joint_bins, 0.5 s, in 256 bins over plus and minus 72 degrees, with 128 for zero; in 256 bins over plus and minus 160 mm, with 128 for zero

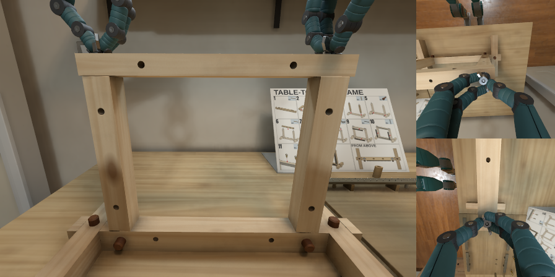R joints 133 63 -101 97 122 -85 51, 460 -160 324, 1 0 -100, 100 6 1, 3, tips 0 -11 145, 12 6 145, -12 13 147. L joints 124 60 -88 93 117 -92 -39, 468 145 325, 0 0 -100, 12 99 0, 1, tips 0 9 144, 12 -16 147, -12 -3 145. Torso joints 468. Base. Head 0 15. Camera 201 0 265, 96 0 -27, 0 -100 0

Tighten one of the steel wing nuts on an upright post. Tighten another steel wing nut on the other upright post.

142 124 108 127 138 137 229 0 128 128 128 128 128 128 128 128 128 120 127 141 128 122 122 25 0 128 128 128 128 128 128 128 128 128 127 128 128 128 128 128
